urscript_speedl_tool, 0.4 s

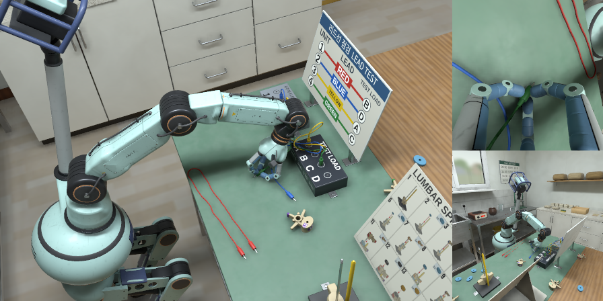R -26 1315 1060, -48 86 -18, -71 -25 66, 12, tips 0 -14 132, 12 7 131, -12 7 132. Base. Camera 1322, -7 74 66, 100 10 0

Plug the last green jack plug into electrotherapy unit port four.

speedl(in_tool([0.024, 0.014, -0.047, 0.00, 0.00, 0.00]), a=5)
rq_move(255)
set_thumb([0.000, 0.008, -0.006])
set_index([-0.003, -0.001, -0.001])
set_middle([0.009, -0.006, -0.007])
set_base([0.000, 0.000, 0.000])
